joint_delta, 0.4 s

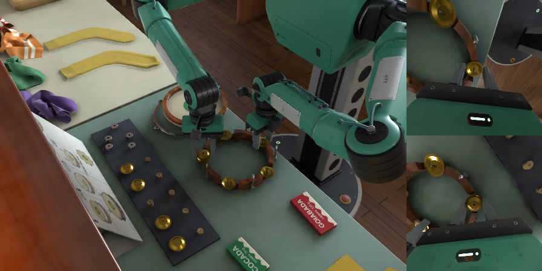R joints 85 14 -103 96 -98 73 -151, 532 43 42, 3 6 -100, 82 -57 -1, 40. L joints 84 33 -112 133 69 -75 15, 353 99 25, 0 -1 -100, -100 -2 0, 42. Torso joints 597. Base. Camera 967 675 877, -40 -58 -71, -82 58 -1

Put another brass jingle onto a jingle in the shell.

R499498500498500500500497 L500500500500500500500492 B500500500
